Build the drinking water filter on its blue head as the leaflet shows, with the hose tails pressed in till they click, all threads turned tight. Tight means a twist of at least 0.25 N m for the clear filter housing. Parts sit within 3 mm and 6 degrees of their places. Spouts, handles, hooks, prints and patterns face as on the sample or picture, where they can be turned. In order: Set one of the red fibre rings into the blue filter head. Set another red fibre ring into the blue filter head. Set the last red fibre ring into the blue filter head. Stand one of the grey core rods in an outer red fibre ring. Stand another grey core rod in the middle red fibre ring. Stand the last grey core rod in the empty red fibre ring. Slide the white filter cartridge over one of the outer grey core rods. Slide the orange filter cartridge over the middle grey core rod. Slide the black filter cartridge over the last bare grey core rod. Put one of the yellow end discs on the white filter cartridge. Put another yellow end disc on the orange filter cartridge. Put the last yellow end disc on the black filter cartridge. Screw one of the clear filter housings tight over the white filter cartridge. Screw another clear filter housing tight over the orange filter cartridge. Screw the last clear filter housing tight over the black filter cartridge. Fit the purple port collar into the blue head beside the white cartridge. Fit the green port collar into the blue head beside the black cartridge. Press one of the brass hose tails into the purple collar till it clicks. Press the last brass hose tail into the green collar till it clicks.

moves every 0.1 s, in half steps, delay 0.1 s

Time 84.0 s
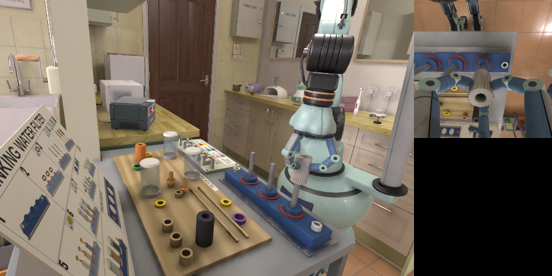C518 R563559371498600501498501400032t500473632i518512632m481513631e597454440

R500544500
R498558500
R500562500
R500550500
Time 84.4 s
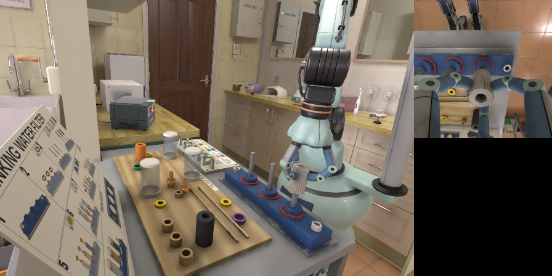C518 R562567371498600501498501400032t500473632i518513632m481513632e595455436

R500536500500500500500
R500518500
R500506500
R500500500
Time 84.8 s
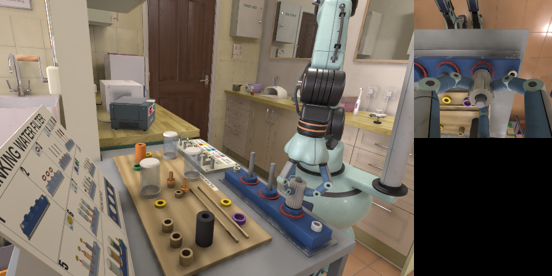C518 R563575371498600501498501400032t500473632i518513632m481513632e592456431

hold
Rt500504498i494497497m506496497
Rt500502499i498499499m502499499
Rt500499500i501500500m499500500
Rt500497500i503502500m497501500
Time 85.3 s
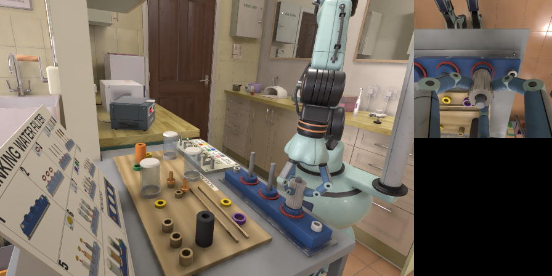C518 R563575371498600501498501400032t500473632i518513632m481513632e592456431

Rt500495500i504502500m496502500
Rt500492505i510505503m491505503
Rt500495503i509503503m492504503
Rt500498501m494502502
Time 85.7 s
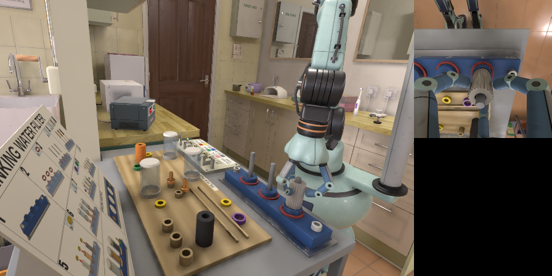C518 R563575371498600501498501400043t500467633i523515633m476515633e592456431

hold
hold
Rt500501500
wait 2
R500478500
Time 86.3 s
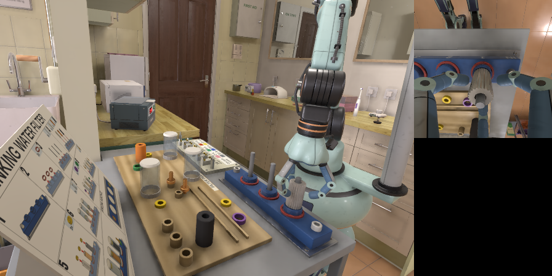C518 R563575371498600501498501400052t500466634i529517635m471517635e592456431

R500452500
R500426502
R493412507
R466422524
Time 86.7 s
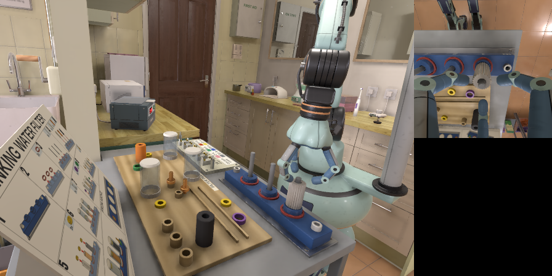C518 R562563371498600501498501400052t500466635i529517635m471517635e595455437

R438446542
R418472553
R414490557
R414498557
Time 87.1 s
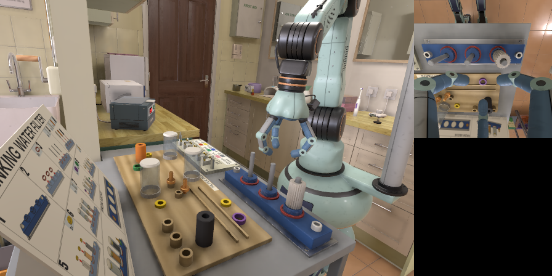C518 R548553380498600500498500400052t500466635i529517635m471517635e600454442

R413500559500500500500
R409502560
R409502560
R409502558
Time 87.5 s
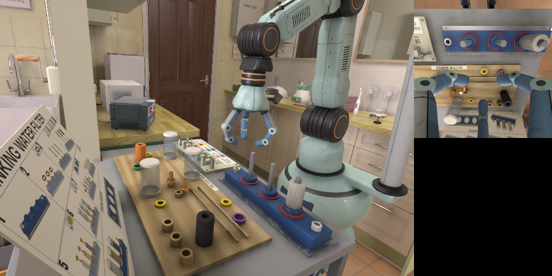C518 R529553393499600500498500400052t500466635i529517635m471517635e598454438

R411502559
R411502559502500500500
R409502560
R409502560
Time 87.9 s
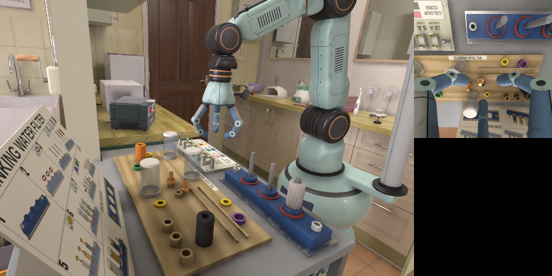C518 R510552406499600500498500400052t500466635i529517635m471517635e588456434

R411502559
R411502559
R409502560
R409504560
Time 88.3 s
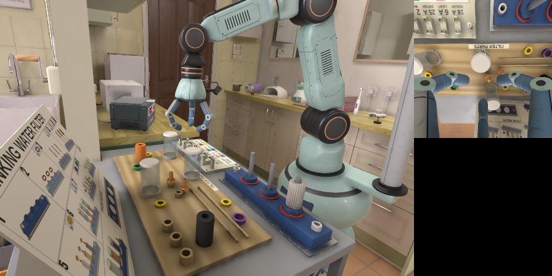C518 R490553419499600500498500400052t500466635i529517635m471517635e575461432

R411506559500500500500
R411510559
R411514559
R413522559
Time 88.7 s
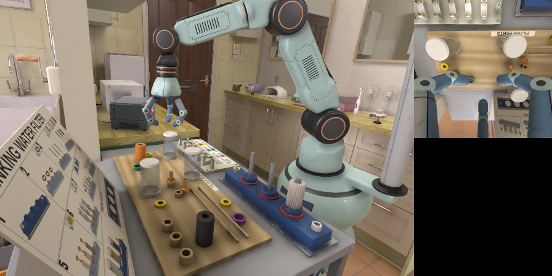C518 R471554432500600500498500400052t500466635i529517635m471517635e558469435

R414530557
R420542552
R429554545
R447564533500500502500
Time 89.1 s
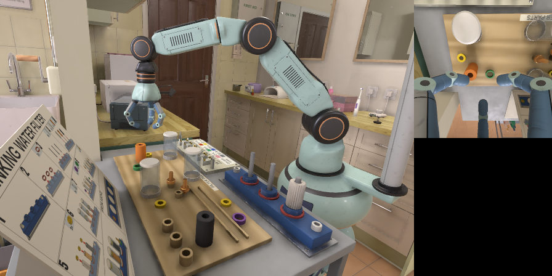C518 R453562445500600500498500400052t500466635i529517635m471517635e541483440

R467566522
R482554512
R492536503
R498518500500500500500
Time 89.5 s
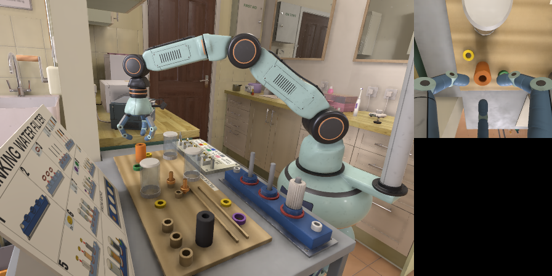C518 R446574449500600500498500400052t500466635i529517635m471517635e532493443

hold
hold
hold
R504512501
R504526503
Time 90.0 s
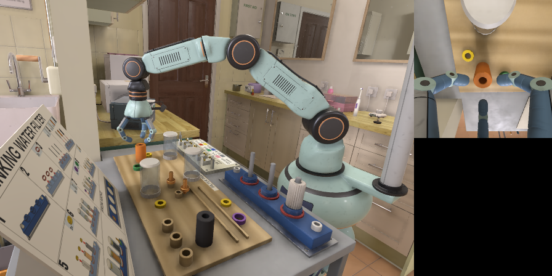C518 R446576449500600500498500400052t500466635i529517635m471517635e531494443

R504536503
R500538500t500505498i496497498m505497498
R500532500
R500524500i496498498
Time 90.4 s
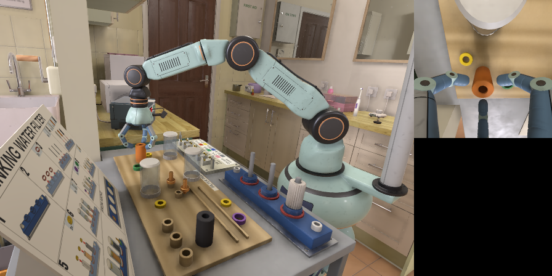C518 R447583449500600500498500400050t500467634i529517634m471517634e531495443

R500512500i496498499m505497499
R500504500i495498500m505497500
Rt500501500i495497500
Rt500497501i496497500m504497500
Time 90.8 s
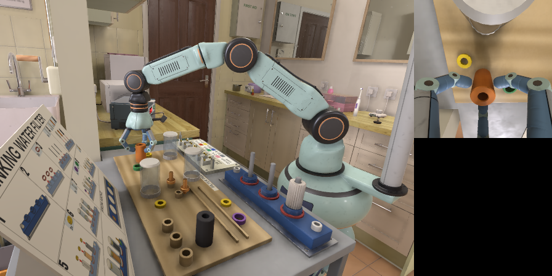C518 R447586449500600500498500400039t500471633i524514633m478513633e530496443

Ri498499500m500499500
Rt500503499i497499498m503498498
Rt500508497i494497496m506497496
Rt500510496i491495494m510495494
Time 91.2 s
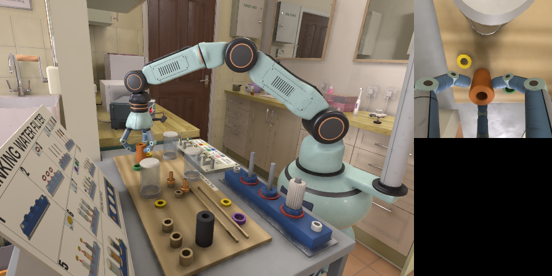C518 R447586449500600500498500400037t500469633i521512633m479511633e530496443

R500496500
R500480500
R502458498
R509432495
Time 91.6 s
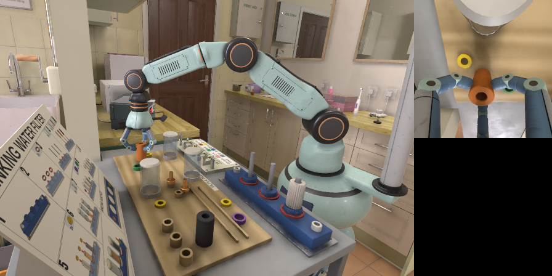C518 R447584449500600500498500400032t500474632i520511632m481511632e530496443

R520412489
R537410481
R552418471
R566432463
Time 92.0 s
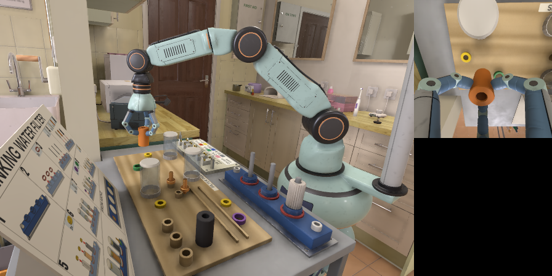C518 R451567447500600500498500400032t500474632i520511632m481511632e537487441

R575446456
R583460453
R585472451
R587480451
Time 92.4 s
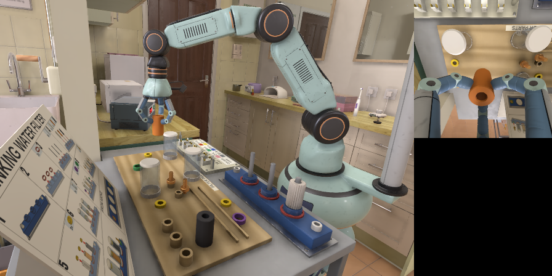C518 R467555438499600500498500400032t500474632i520511632m481511632e553472437

R590486450
R590494450
R592498448i491497496
R590498450
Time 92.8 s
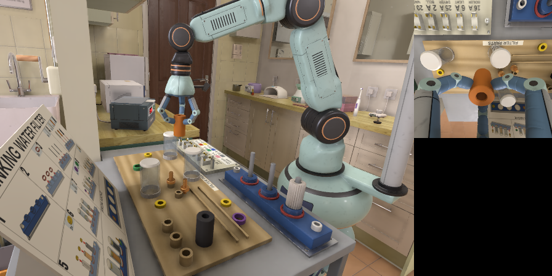C518 R486552426499600500498500400032t500474632i520511632m481511632e570462434

R588498449
R590500450
R590502450
R590500448
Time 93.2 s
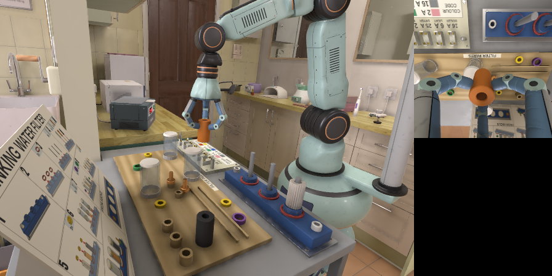C518 R506551415499600500498500400032t500474632i520512632m480511632e586457434

R588500449
R588500449
R590500450
R590500448
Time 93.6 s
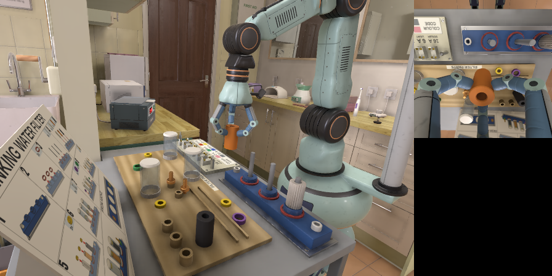C518 R526551404499600500498500400032t500474632i520512632m480511632e599454438

R586500449
R577502456
R564506462
R544510472
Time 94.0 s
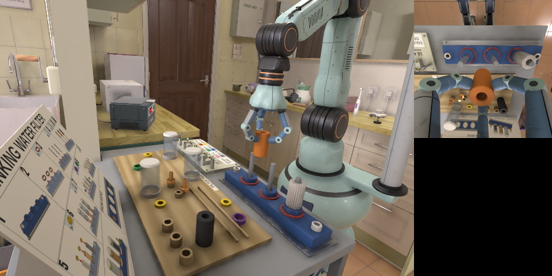C518 R545552393499600500498500400032t500474632i520512632m480511632e606454446

R527512481
R511506491
hold
hold
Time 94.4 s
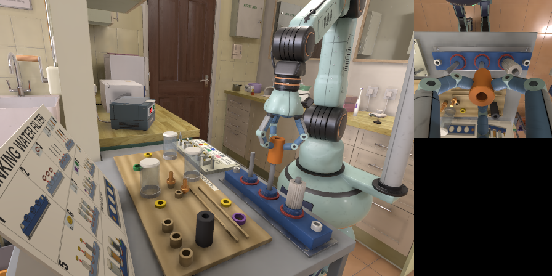C518 R552554389500600500498500400032t500474632i520512632m480511632e606454448

hold
R500502502i492496496m509497496
R499502504
R499504504502500500500
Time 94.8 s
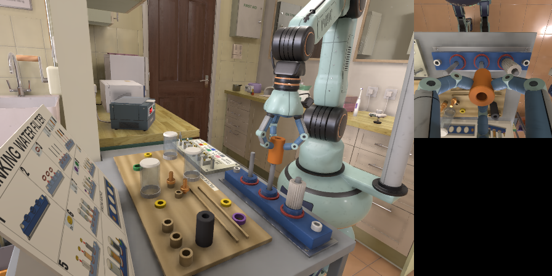C518 R552554389500600500498500400032t500474632i520512632m480511632e606454447

R499506504
R500508502
R500510500502500498500
R500512498
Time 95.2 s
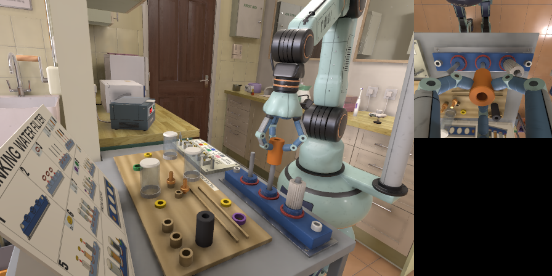C518 R552555390500600501498501400032t500474632i520512632m481512632e605454447

R500510498502500498500
R500510500
R500510500
R500508500
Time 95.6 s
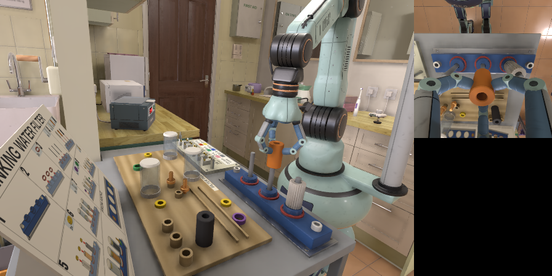C518 R552558390501600502498502400032t500474632i520512632m481512632e603454445

hold
hold
hold
R500522500
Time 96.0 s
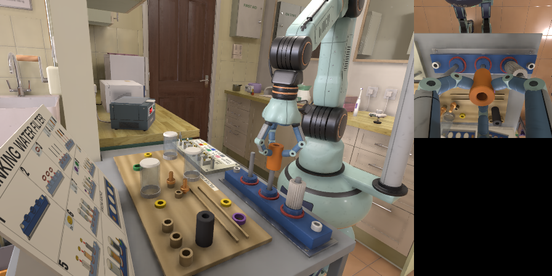C518 R552559390501600502498502400032t500474632i520512632m481512632e603454445

R500544500502500500500
R498558500
R500562500
R500550500
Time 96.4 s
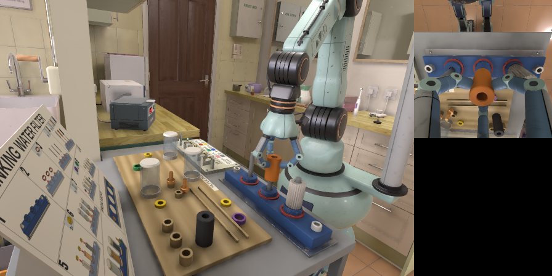C518 R552569390501600503498503400032t500474632i520512632m481512632e599454441

R500536500
R500520500
hold
hold
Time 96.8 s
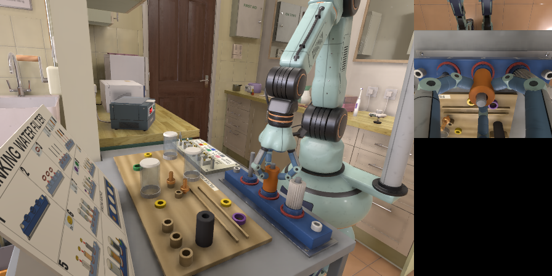C518 R552575390501600503498503400032t500474631i520512632m481512632e595455437

Rt500504499i493497497m506497497
R500500500t500501500i498499499m502499499
Rt500499500i501500500m499500500
Rt500497500i503502500m498502500
Rt500495500i504503500m496503500
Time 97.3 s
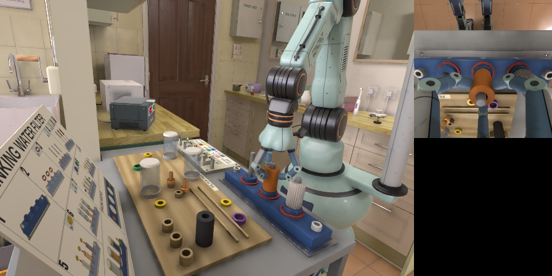C518 R552575390501600503498503400034t500473632i521512632m480512632e595455437

Rt500492503i508505503m490506503
Rt500495503m492504503
hold
hold
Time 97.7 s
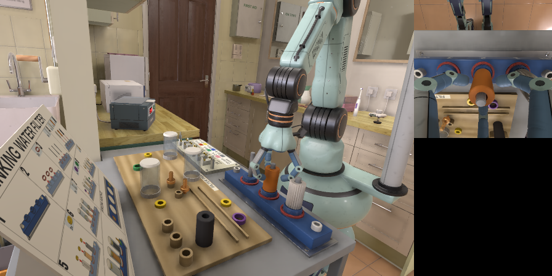C518 R552575390501600503498503400051t500466635i528517634m472517634e595455437

hold
R500480500
R500456500
R500430500
R497414495
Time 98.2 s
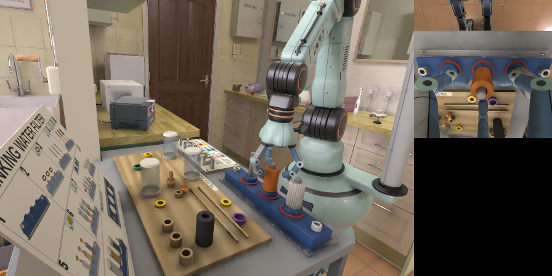C518 R552571390501600503498503400052t500466635i529517635m471517635e598454439

R475418476498500500500
R451436457
R435460441
R426478433
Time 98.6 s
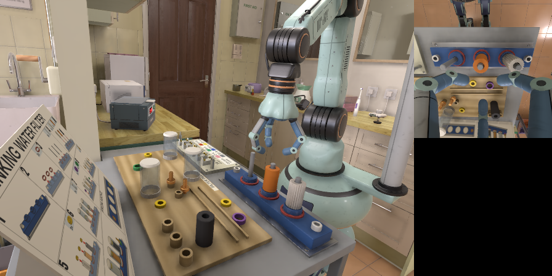C518 R547554385501600502498502400052t500466635i529517635m471517635e600454442

R425488431
R424496433498500502500
R424504433
R426510433
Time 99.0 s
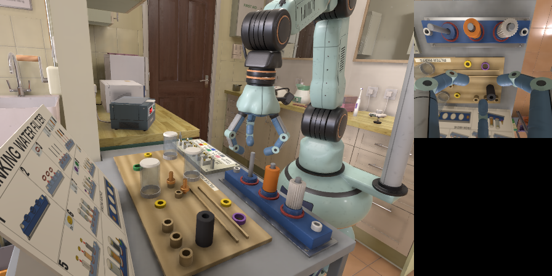C518 R530550370502600502498502400052t500466635i529517635m471517635e587458428

R426524433
R432540438498500502500
R441558447
R453572459497500504500
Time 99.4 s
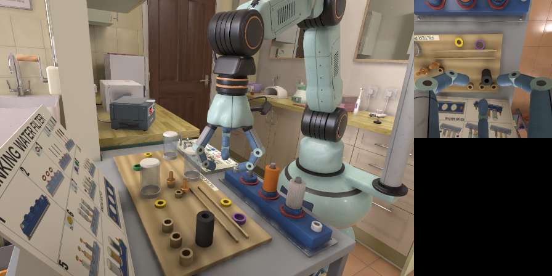C518 R515555356502600502498502400052t500466635i529517635m471517635e573466414

R469576474
R484570486
R493552495498500502500
R498536498
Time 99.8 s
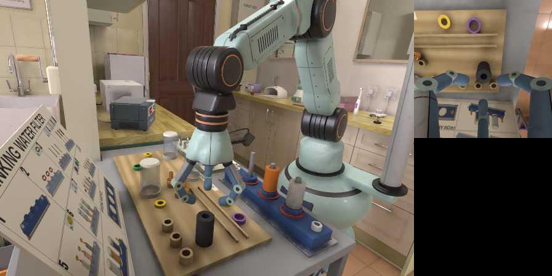C518 R507569350501600501498501400052t500466635i529517635m471517635e564474406

R502518500
hold
hold
hold
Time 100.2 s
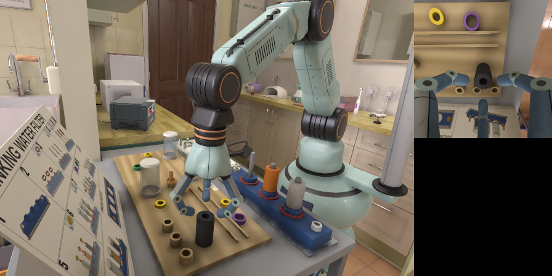C518 R507576349500600500498500400052t500466635i529517635m471517635e563475405

R500512498
R502526498
R502536498
R500538500t500507498i496497498m504497498
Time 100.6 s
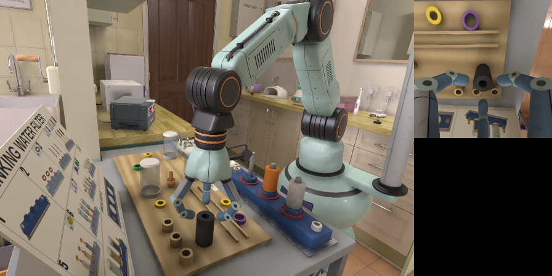C518 R507579349500600500498500400052t500466635i529517635m471517635e563476404

R500532500
R500524500t500505498i496497498
R500512500t500501499i497499499m504498499
Ri495497500m505497500
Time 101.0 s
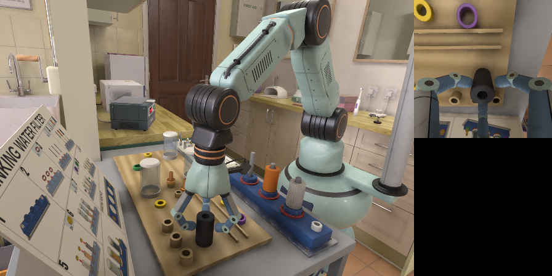C518 R507586349500600500498500400042t500472633i526515633m474515633e561478402

hold
Rt500506500i496497500m505498500
Rt500505500i495497500m502499500
Rt500500499i499500499
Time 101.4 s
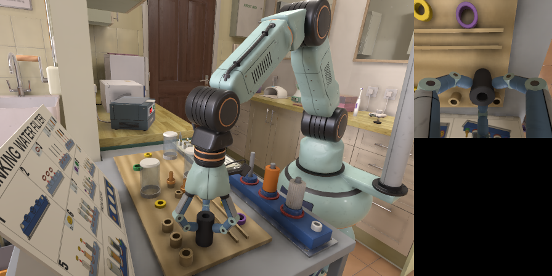C518 R507586349500600500498500400035t500473633i522512633m478512633e561478402

Rt500501498i495498497m505497497
Rt500504497i492495495m508495495
R500498500t500507497i490494494m511494494
R500480500m510495494
